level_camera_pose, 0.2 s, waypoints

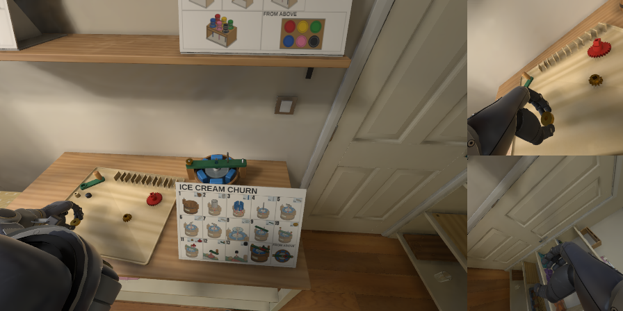R 473 318 116, 39 91 16, 52 -36 77, 41, tips 15 19 125, 21 75 126, 4 74 125, -12 74 122, -27 77 110. L -595 664 331, -1 100 0, 5 0 -100, 22, tips 15 -26 124, 24 -62 125, 6 -64 125, -10 -42 56, -22 -41 51. Base. Camera 1597, 0 69 72, 100 0 0
R618579279539591516552464577041t500500500i500500500m500500500r500500500l500500500 L351666333499600500505500400022t500500500i500500500m500500500r500500500l500500500 B500500500

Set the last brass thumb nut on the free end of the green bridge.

Rt500499500 L363661337500600500504500400007t501486496i499505498m499506498r500499499
